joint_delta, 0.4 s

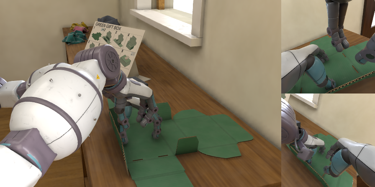R joints 43 40 -41 120 30 -70 41, 622 -92 126, 1 16 -99, 97 25 5, 30, tips 21 33 153, 30 83 155, 6 83 154. L joints 32 12 -30 104 8 -70 36, 666 -16 25, 3 -24 -97, -100 5 -4, 84, tips 22 -6 154, 30 -110 154, 6 -111 154. Torso joints 515. Base. Camera 406 -845 535, 28 88 -38, 95 -30 -1

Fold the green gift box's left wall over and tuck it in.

R584535473432666544279499t500500500i499499499m500500500 L506499502481518498494508t500500499i500500500m499485502 B500500500
